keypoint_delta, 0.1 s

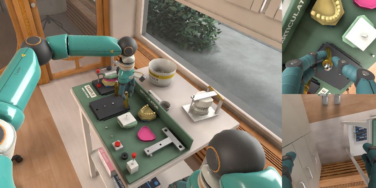R 145 472 161, 0 100 0, -41 0 91, 126, tips 0 -75 146, 12 74 147, -12 74 147. L -23 593 682, 0 100 0, -42 0 -91, 7, tips 0 13 145, 12 -11 146, -12 -11 146. Camera 1553, 5 65 76, 100 -7 0

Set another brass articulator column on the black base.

R500500500 L499500501495500511504500486t500488495i500508496m500509496
